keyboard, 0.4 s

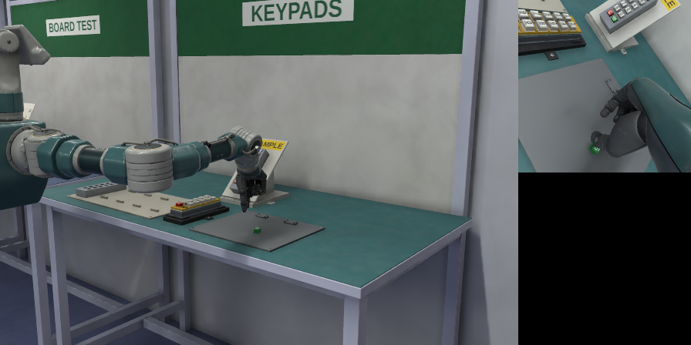R -38 400 1521, -1 100 0, 16 0 99, 14, tips 15 27 124, 15 67 126, 7 44 74, -10 40 66, -21 39 60. Base. Camera 1300, 0 20 98, 100 0 0

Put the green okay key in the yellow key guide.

> d35 f36 s21 e10
